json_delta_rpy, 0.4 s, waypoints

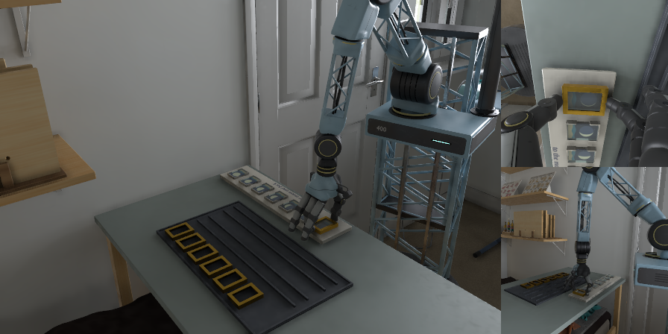R 484 -90 43, 0 -2 -100, 97 -25 1, 76, tips 0 -51 176, 30 106 170, 0 48 178, -30 105 171. Base. Camera 1634 593 882, -68 -59 -43, -64 77 -3

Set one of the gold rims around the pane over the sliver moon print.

{"arm": {"position": {"x": 0.2, "y": 0.0, "z": -0.3}, "grip": 0.51, "thumb": {"thumb_x": 0.0, "thumb_y": -1.0, "thumb_z": 0.0}, "index": {"index_x": 0.0, "index_y": 0.4, "index_z": -0.2}, "middle": {"middle_x": 0.0, "middle_y": 1.1, "middle_z": 0.0}, "ring": {"ring_x": 0.0, "ring_y": 0.5, "ring_z": -0.2}}, "base": {"forward": -0.1, "left": 0.0, "turn_left": 0.0}}
